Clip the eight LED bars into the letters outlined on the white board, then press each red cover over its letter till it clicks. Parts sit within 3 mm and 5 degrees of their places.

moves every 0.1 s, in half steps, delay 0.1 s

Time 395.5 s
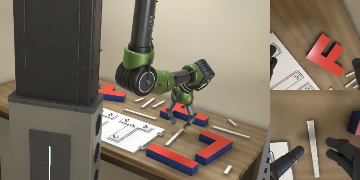C523 R560690625504600497588495453037t500472645i512526646m488526646e511622559 L452653721507599516594488533127t500575645i512426647m488426647e416614622

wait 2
R499504497
R497508497
R497512497
R497514497
R499514497
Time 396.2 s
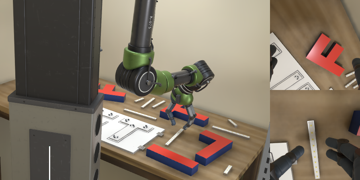C523 R560692625505600497588495453037t500472645i512526646m488526646e511622559 L452653721507599516594488533127t500575645i512426647m488426647e416614622

R499514497
R499514497
R497514497
R497514497
R497514497
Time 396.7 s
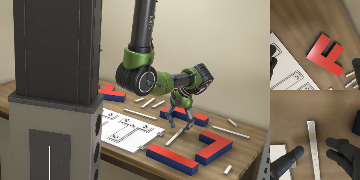C523 R559695625505600497588495453037t500472645i512526646m488526646e511622559 L452653721507599516594488533127t500575645i512426647m488426647e416614622

R497516497
R498514499
R498514499
R500514500
R499514497
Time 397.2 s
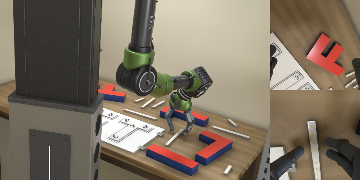C523 R559698625505600497588495453037t500472645i512526646m488526646e512622559 L452653721507599516594488533127t500575645i512426647m488426647e416614622

R499514497
R499514497
R499514497
R499514497
R501498498
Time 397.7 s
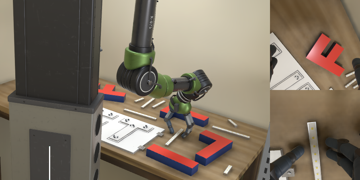C523 R559701625504600497588495453037t500473645i512526646m488526646e512622560 L452653721507599516594488533127t500575645i512426647m488426647e416614622

R501498498t500498501
hold
hold
hold
hold
